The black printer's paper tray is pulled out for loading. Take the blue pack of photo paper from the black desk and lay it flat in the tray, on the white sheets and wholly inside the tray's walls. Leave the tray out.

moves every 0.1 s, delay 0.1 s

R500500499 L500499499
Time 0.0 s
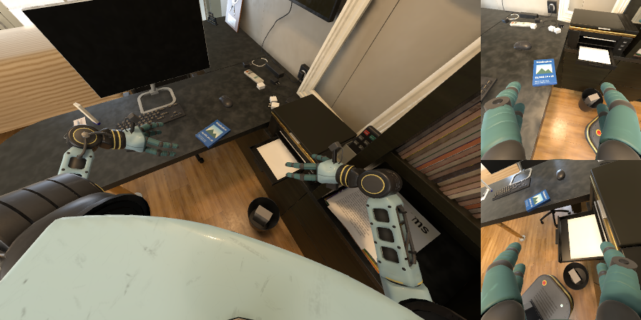C560 R555626318453567558588527540112t519434631i519566631m481566631r481434631e583611213 L430620345566560546559497419112t519566631i519434631m481434631r481566631e398599245

Lt500502499i500498499m500498499r500502499
Lt500510495i500490495m500490495r500510495
Lt500520489i500480489m500480489r500520489
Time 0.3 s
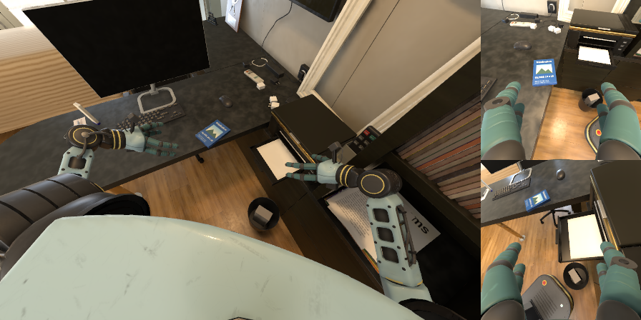C560 R554626318453567558588527540112t519434631i519566631m481566631r481434631e583611213 L430620345566560546559497419112t519567630i519433631m481433631r481567631e398599245

Lt500524484i500476484m500476484r500524484
Lt500518487i500480486m500480486r500520486
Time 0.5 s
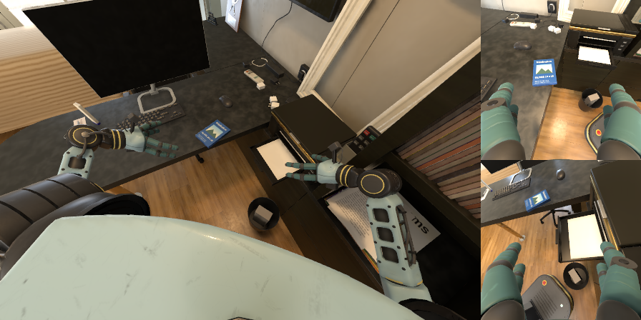C560 R554626318453567558588527540112t519434631i519566631m481566631r481434631e583611213 L430620345566560546559497419112t519585621i519417622m481417622r481583622e398599245

Lt500510492
hold
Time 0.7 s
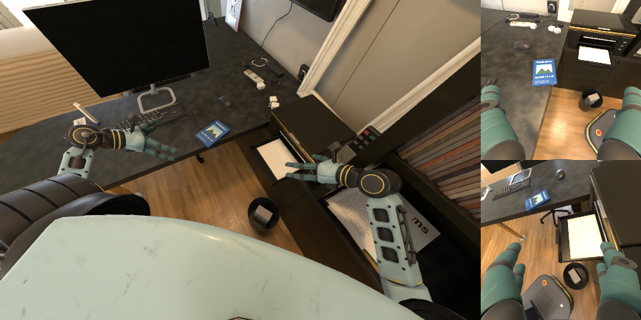C560 R554626318453567558588527540112t519434631i519566631m481566631r481434631e583611213 L430620345566560546559497419112t519594614i519407614m481407614r481593614e398599245

hold
L502500500t500499501i500501501m500501501r500499501
L507504509500499501500t500486509i500514509m500514509r500486509
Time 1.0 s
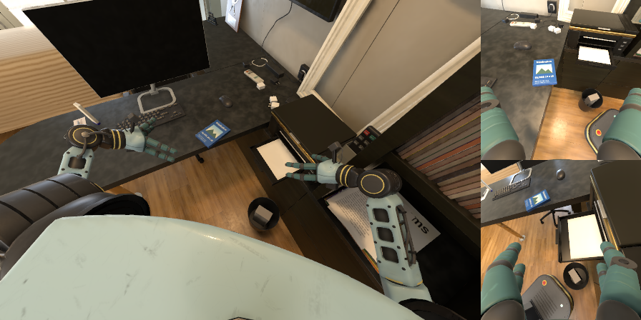C560 R554626318453567558588527540112t519434631i519566631m481566631r481434631e583611213 L430620345566560546559497419112t519595613i519405613m481405613r481595613e398599245

L514508520
L522513534499497502500
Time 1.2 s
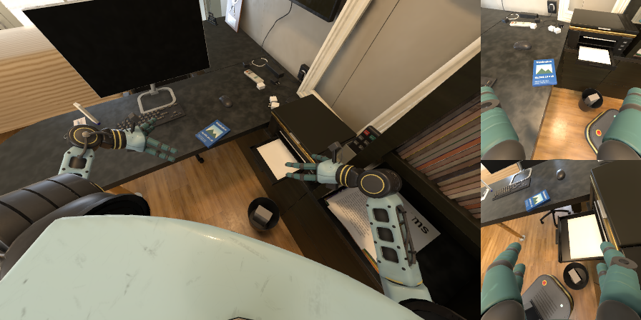C560 R554626318453567558588527540112t519434631i519566631m481566631r481434631e583611213 L430620346566560546559497419112t519591616i519408616m481408616r481592616e398599245

L528517545499496503500t500491505i500510505m500510505r500490505
L532520552499495503500t500498501i500503501m500503501r500497501
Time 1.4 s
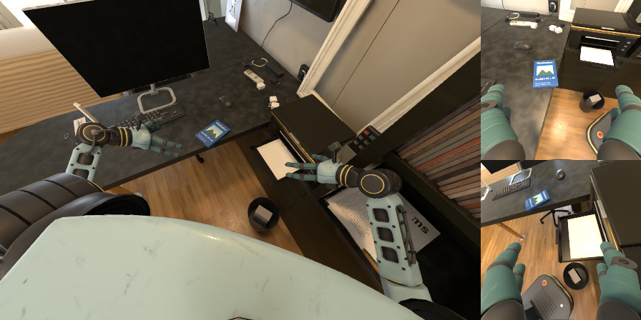C560 R554626318453567558588527540112t519434631i519566631m481566631r481434631e583611213 L433622351565560546560497420112t519581622i519418621m481418621r481582621e398600250

L534521555499495503500t500488505i500516507m500516507r500484507e508508553
R501499499 L535521556499496504500t500497501i500504502m500504502r500496502e515509555
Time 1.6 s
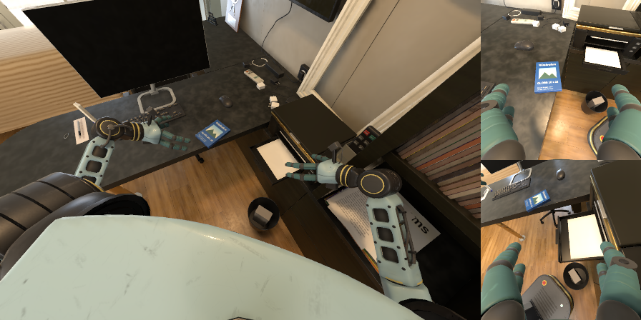C560 R554626318453567558588527540112t519434631i519566631m481566631r481434631e583611213 L438626359563562547562497422112t519578624i519422623m481422623r481578623e398601257

L535521555499496504500t500490505i500516507m500516507r500484507
L534524553499495504500t500503500i500496499m500496499r500504499
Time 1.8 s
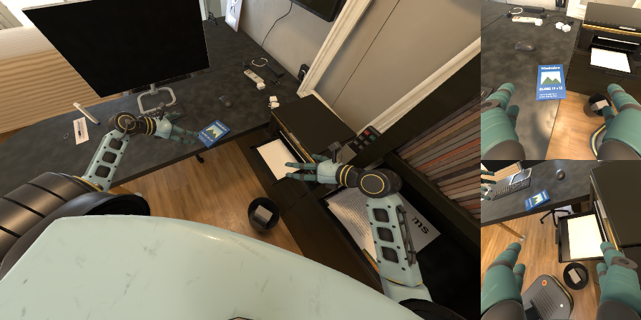C560 R554626318453567558588527540112t519434631i519566631m481566631r481434631e583611213 L446630370560564548564498423112t519572626i519429627m481429627r481571627e402603270

L533528550499495503500t500495503i500509504m500509504r500491504
L530534543500495503500t500505498i500492497m500492497r500508497
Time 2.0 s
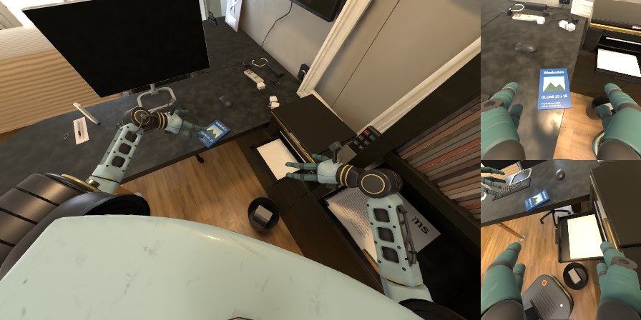C560 R555626318453567558588527540112t519434631i519566631m481566631r481434631e583611213 L450633377559565549565498424112t519570628i519432629m481432629r481568629e403603275

L526539535500496503500
L522543526500496503500e533507525
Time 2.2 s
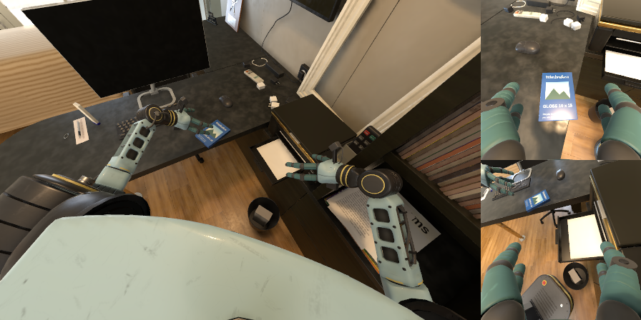C560 R554626318453567558588527540112t519434631i519566631m481566631r481434631e583611213 L455639384556566550567498426112t519571628i519432629m481432629r481568629e408604282

L518544519e532507520
L514540513499497502500
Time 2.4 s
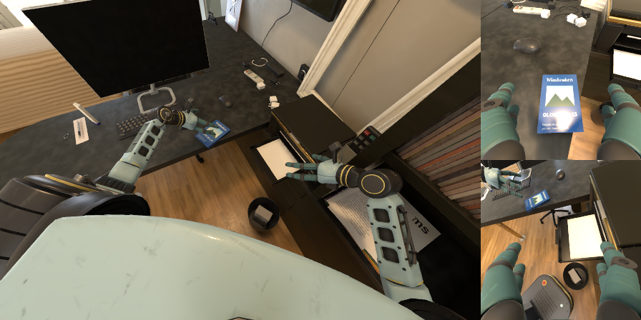C560 R554626318453567558588527540112t519434631i519566631m481566631r481434631e583611212 L459647390554567551569499428112t519575626i519425626m481425626r481574626e416606288

L511532509
L507521505
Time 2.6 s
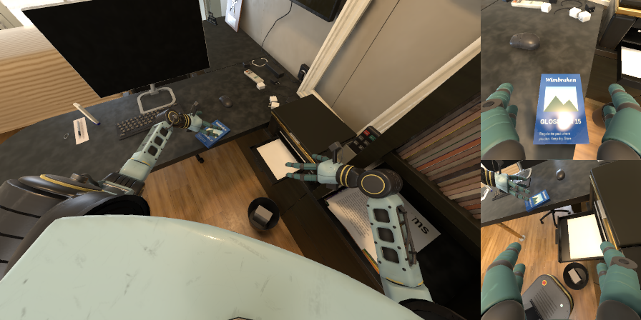C560 R554626318453567558588527540112t519434631i519566631m481566631r481434631e583611213 L461652392553567551570499428112t519575626i519425626m481425626r481575626e418606289

L504512502
hold
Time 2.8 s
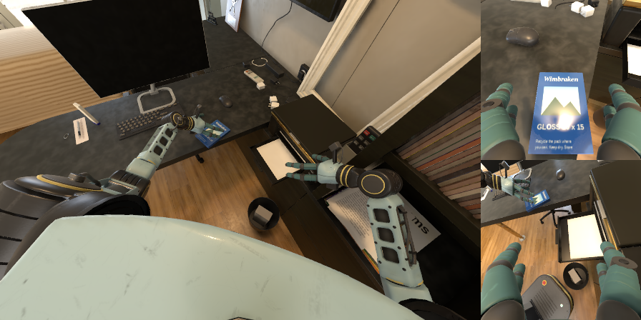C560 R554626318453567558588527540112t519434631i519566631m481566631r481434631e583611212 L462657393552568551570499429112t519575626i519425626m481425626r481575626e421606290

hold
hold
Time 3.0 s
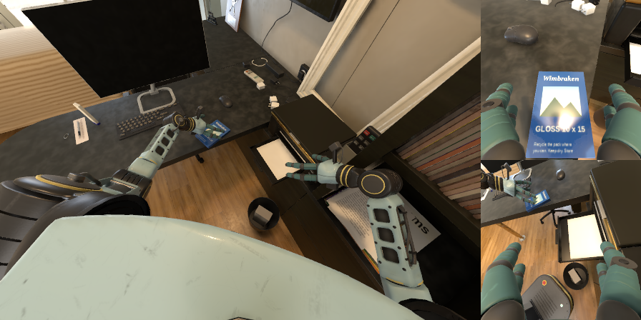C560 R554626318453567558588527540112t519434631i519566631m481566631r481434631e583611212 L463658393552568551570500429112t519575626i519425626m481425626r481575626e421606291

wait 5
L501503500
L503508501
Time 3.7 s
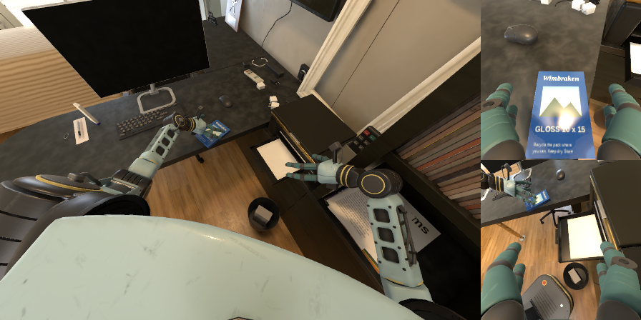C560 R554626318453567558588527540112t519434631i519566631m481566631r481434631e583611213 L463658394552568551571500429112t519575626i519425626m481425626r481575626e421606291

L505515503
L506518504
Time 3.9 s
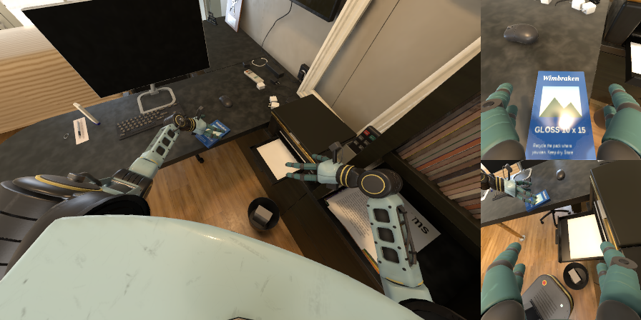C560 R554626318453567558588527540112t519434631i519566631m481566631r481434631e583611213 L463659394552568551571500429112t519575626i519425626m481425626r481575626e422606291

L505518504
L505516503t500494504i500507504m500507504r500493504
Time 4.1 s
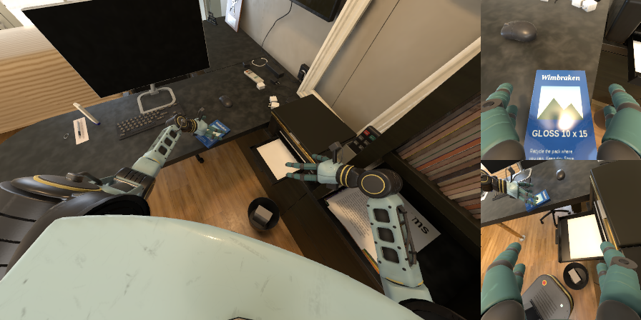C560 R554626318453567558588527540112t519434631i519566631m481566631r481434631e583611213 L464662395552568551571500429112t519575626i519425626m481425626r481575626e424606293

L503511502t500488505i500513505m500513505r500487505
Lt500488505
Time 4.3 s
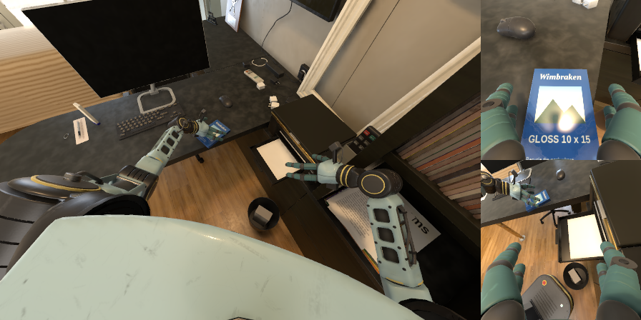C560 R554626318453567558588527540112t519434631i519566631m481566631r481434631e583611213 L465665395552568551570499429112t519574627i519426626m481426626r481574626e426606294

Lt500489502i500510502m500510502r500490502
L500500499t500487501i500513501m500513501r500487501
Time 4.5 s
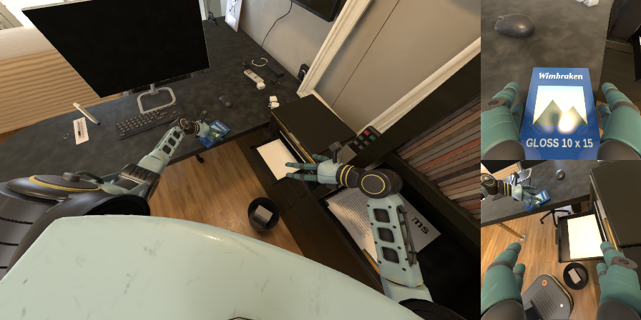C560 R554626318453567558588527540112t519434631i519566631m481566631r481434631e583611212 L465667396552568551570500429112t519565630i519434630m481434630r481566630e427606295

Lt500495502i500510503m500511503r500490503
Lt500489503i500521504m500524505r500476505
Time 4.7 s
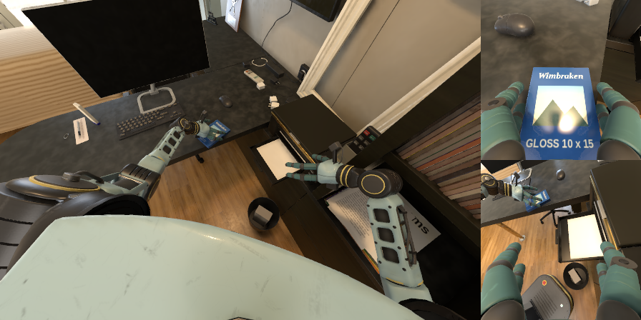C560 R554626318453567558588527540112t519434631i519566631m481566631r481434631e583611213 L465667396552568551571500429102t519558631i519440631m481438630r481562630e427606295

Lt500481503i500533502m500539504r500461504
Lt500479501i500535499m500543502r500456502
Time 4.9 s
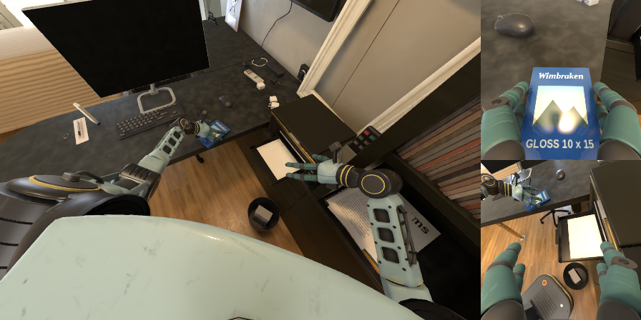C560 R554626318453567558588527540112t519434631i519566631m481566631r481434631e583611213 L465667396552568551571500429090t519554633i519448633m481439631r481562631e427606295

Li500525498
L500499499t500515497i500477497m500509500r500491500
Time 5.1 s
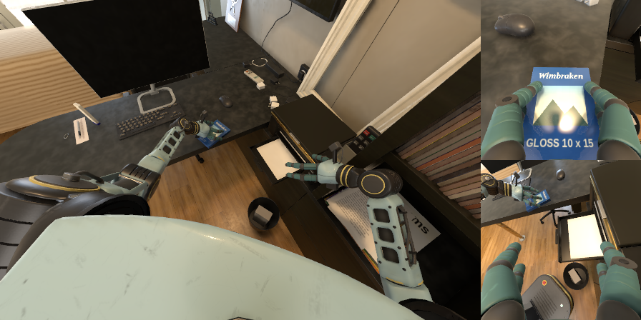C560 R554626318453567558588527540112t519434631i519566631m481566631r481434631e583611213 L465667396552568551571500429053t519539635i519470634m481439631r481561631e427606295

L500493499t500517497m500511500r500489500
L500485499m500513500r500487500
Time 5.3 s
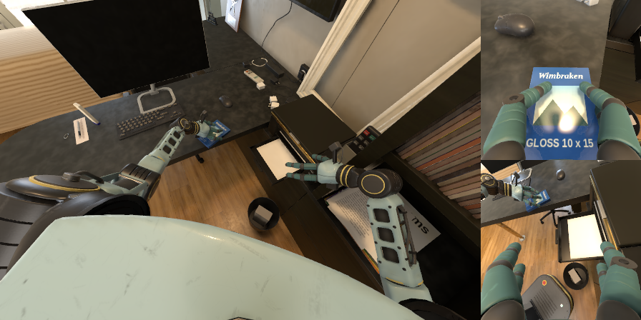C560 R554626318453567558588527540112t519434631i519566631m481566631r481434631e583611213 L465667396552568551571500429047t519538634i519475633m481439631r481561631e427606295

L502473499m500515501r500485501
L504466497m500517501r500483501e491501493
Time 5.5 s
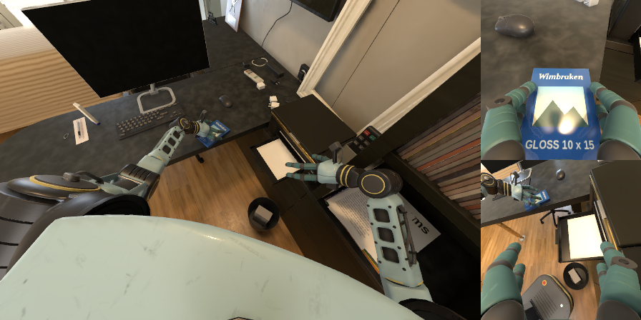C560 R554626318453567558588527540112t519434631i519566631m481566631r481434631e583611212 L465666395552568551571500429083t519551632i519452632m481439629r481561629e426606294

L508466495m500518502r500482502
L510471494m500520502r500480502
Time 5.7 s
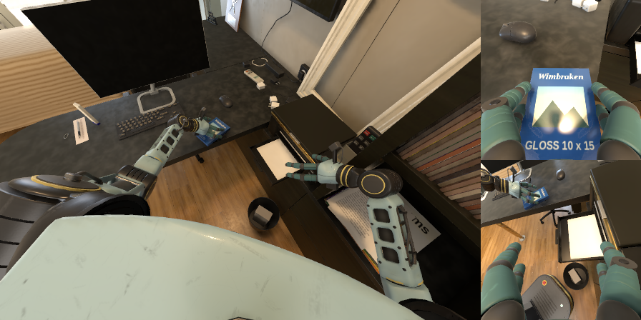C560 R554626318453567558588527540112t519434631i519566631m481566631r481434631e583611212 L466661395552568552571500429088t519552631i519448631m481439628r481561629e424606293

L509481496m500522503r500479503
Lm500523503r500477503
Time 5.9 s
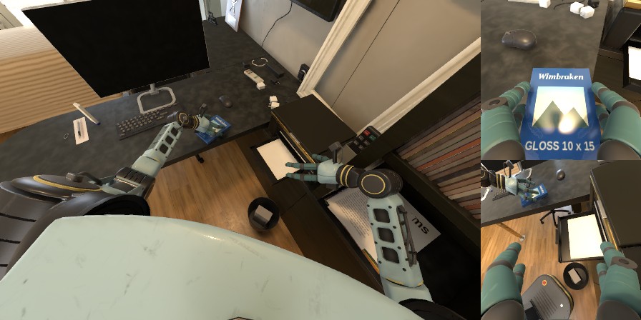C560 R554626318453567558588527540112t519434631i519566631m481566631r481434631e583611213 L467655394552568552571500429088t519552631i519448631m481439628r481561628e423606292

Lm500525503r500475503
Lm500526503r500474503
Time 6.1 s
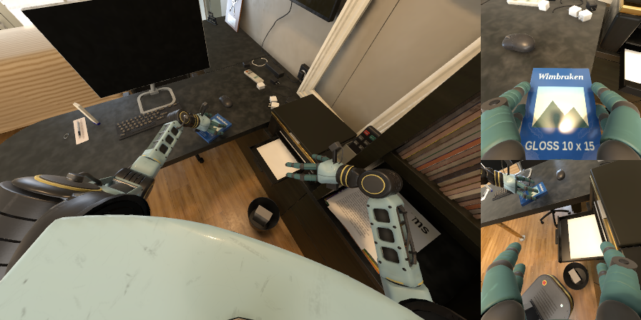C560 R554626318453567558588527540112t519434631i519566631m481566631r481434631e583611213 L468654394552568552571500429088t519552631i519448631m481439628r481561628e423606292

Lm500528503r500472503
Lm500530503r500470503
L505497495500501501500m500531503r500469503
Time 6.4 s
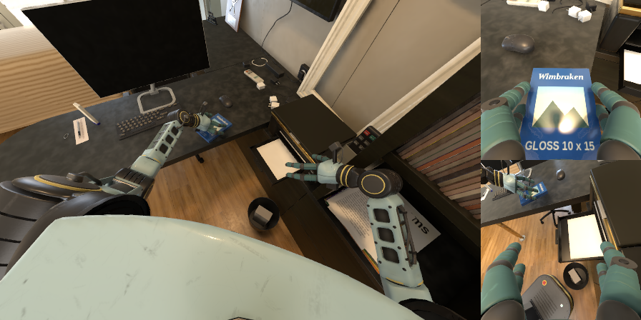C560 R554626318453567558588527540112t519434631i519566631m481566631r481434631e583611212 L468653394552568551571500429088t519552631i519448631m481440628r481560628e423606292

L515495490499503501500m500533503r500467503
L529492482499505502500m500534503r500466503
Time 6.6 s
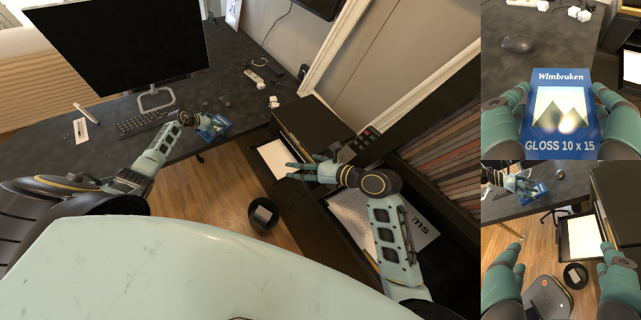C560 R554626318453567558588527540112t519434631i519566631m481566631r481434631e583611212 L470653393552569551570500428088t519552631i519448631m481440629r481560629e423607291

L543490475498506502500m500536503r500464503e509506494
L553489470497507503500m500538502r500462502e513507494
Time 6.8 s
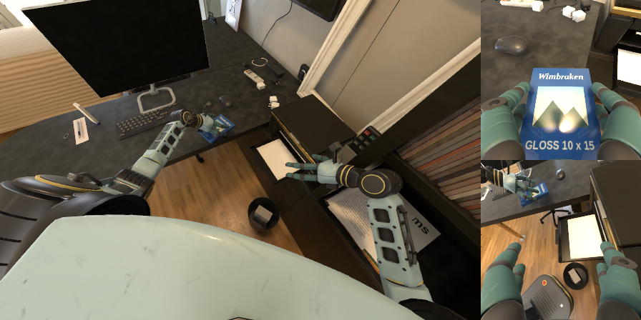C560 R554626318453567558588527540112t519434631i519566631m481566631r481434631e583611212 L476652390553570549568500426088t519552631i519448631m481440629r481560629e423607290

L558488467497508503500m500539502r500461502e517507496
L560488466497509503500m500541501r500459501e518507498
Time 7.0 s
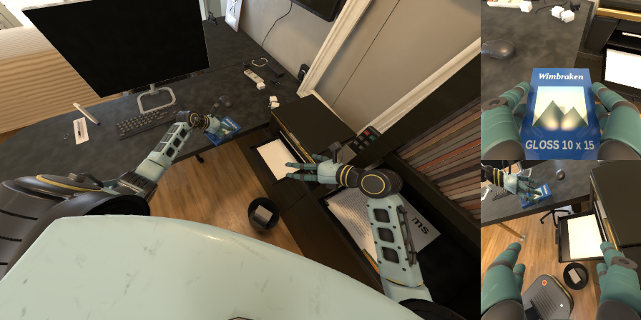C560 R554626318453567558588527540112t519434631i519566631m481566631r481434631e583611212 L482651386553571546565500424088t519552631i519448631m481440629r481560629e424608289

L561490466497509503500m500542501r500458501e521506499
L561492466497509504500m500544500r500456500e523505501
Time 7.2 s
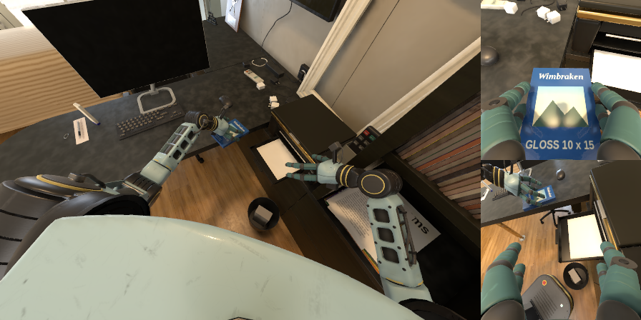C560 R554626318453567558588527540112t519434631i519566631m481566631r481434631e583611212 L492649380554573542562500421088t519552631i519448631m481440629r481560629e427609289

L561495465497509504500m500545500r500455500e526504502
L561498465497509504500m500546499r500453499e528503502
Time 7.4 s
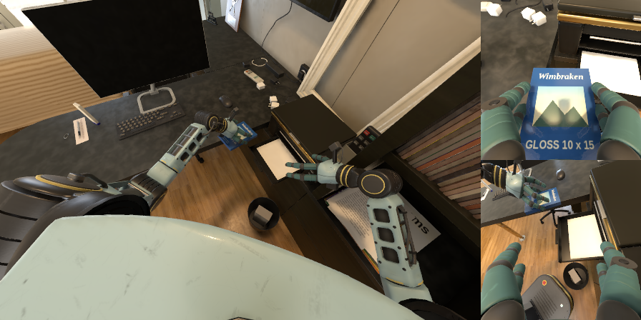C560 R554626318453567558588527540112t519434631i519566631m481566631r481434631e583611213 L504648373554575538557500418088t519552631i519448631m481440630r481560629e432611288

L560500466497509503500m500548499r500452499e531502502
L559504468497508503500m500549498r500451498e533501503
